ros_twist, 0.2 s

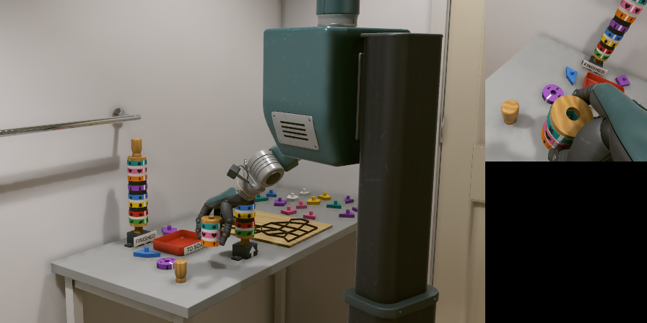R 509 -44 91, -6 30 -95, 96 28 3, 47, tips 15 15 125, 24 78 126, 7 77 125, -10 43 56, -22 42 51. Base. Camera -722 771 557, 79 -58 -18, -59 -81 0

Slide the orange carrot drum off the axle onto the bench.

twist: {linear: {x: -0.005, y: 0.010, z: -0.160}, angular: {x: 0.00, y: 0.00, z: 0.00}}
gripper: {position: 0.032}
thumb: {thumb_x: 0.000, thumb_y: 0.000, thumb_z: 0.000}
index: {index_x: 0.000, index_y: 0.000, index_z: 0.000}
middle: {middle_x: 0.000, middle_y: 0.000, middle_z: 0.000}
ring: {ring_x: 0.000, ring_y: 0.000, ring_z: 0.000}
little: {little_x: 0.000, little_y: 0.000, little_z: 0.000}
cmd_vel: {linear: {x: 0.000, y: 0.000}, angular: {z: 0.00}}
